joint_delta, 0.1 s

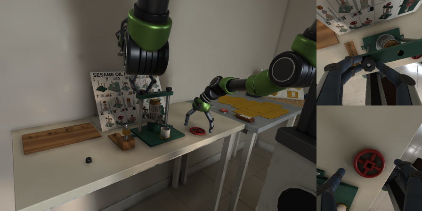R joints -3 14 62 37 -52 116, 575 -148 857, 0 0 -100, -65 -76 0, 113, tips 0 -66 146, 12 65 147, -12 65 147. L joints 1 20 85 41 -100 100, 588 155 1042, 0 0 -100, 2 -100 0, 29, tips 0 23 144, 12 -24 146, -12 -21 146. Torso joints 816. Base. Camera -207 314 1242, 91 -27 -31, -26 -96 8

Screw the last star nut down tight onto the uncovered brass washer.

R500498503500499501501t500500500i500500500m500500499 L493458561451628690515t500507500i500495500m500489501 B500500500
